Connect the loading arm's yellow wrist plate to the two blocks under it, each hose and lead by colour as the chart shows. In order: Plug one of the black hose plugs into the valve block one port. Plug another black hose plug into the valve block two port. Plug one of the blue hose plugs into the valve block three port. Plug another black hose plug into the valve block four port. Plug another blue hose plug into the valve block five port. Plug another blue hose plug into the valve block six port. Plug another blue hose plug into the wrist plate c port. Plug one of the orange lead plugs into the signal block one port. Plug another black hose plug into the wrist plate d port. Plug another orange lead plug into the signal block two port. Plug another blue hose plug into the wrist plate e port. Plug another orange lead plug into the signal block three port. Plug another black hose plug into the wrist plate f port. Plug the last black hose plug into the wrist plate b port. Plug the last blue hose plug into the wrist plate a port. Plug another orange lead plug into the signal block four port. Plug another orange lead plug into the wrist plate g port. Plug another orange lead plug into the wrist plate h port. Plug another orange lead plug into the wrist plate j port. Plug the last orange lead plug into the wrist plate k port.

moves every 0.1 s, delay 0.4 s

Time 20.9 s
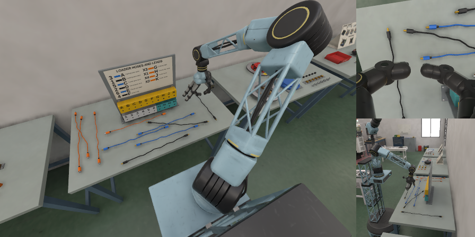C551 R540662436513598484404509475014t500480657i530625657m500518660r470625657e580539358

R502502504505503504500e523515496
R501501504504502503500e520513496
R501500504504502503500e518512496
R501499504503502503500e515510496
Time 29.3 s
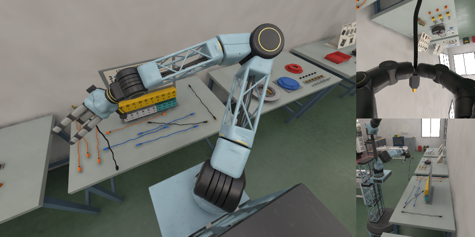C551 R398605345415552499491485402002t500486658i530620661m500511660r470620661e566555380

R459501480499508501500e441490493
R459502481500507501500e442491491
R459502482500507501500e443493488
R459502482499508500500e444495486
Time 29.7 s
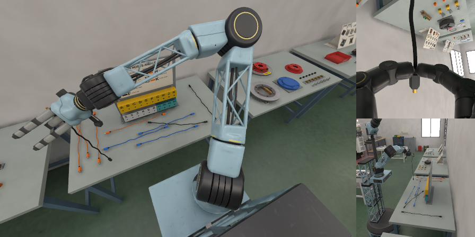C551 R379603338415552509480483404002t500486658i530620661m500511660r470620661e541545379

R460504483499508500500
R460512487499508500500
R461521492499508501500e445510490
R468530498498509500500e450517495
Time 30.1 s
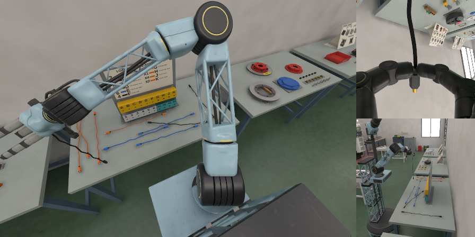C551 R360604329416551518469482407002t500486658i530620661m500511660r470620661e511541374

R491542515498510499500e471519505
R515552530497511499500e492520515
R530556540497511499500e505521521
R533555541497511498500e509522522
